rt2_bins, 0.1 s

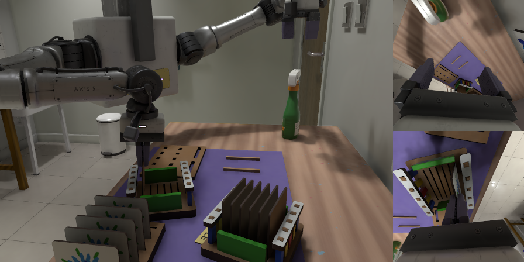R 409 -214 126, -4 -5 -100, -55 -83 7, 2. L 450 340 378, 0 0 -100, 95 -31 0, 94. Base. Camera 991 -546 413, -72 61 -32, 66 75 -3

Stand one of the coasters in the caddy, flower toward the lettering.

0 127 127 127 132 126 128 255 128 128 128 128 128 128 0 128 128 128
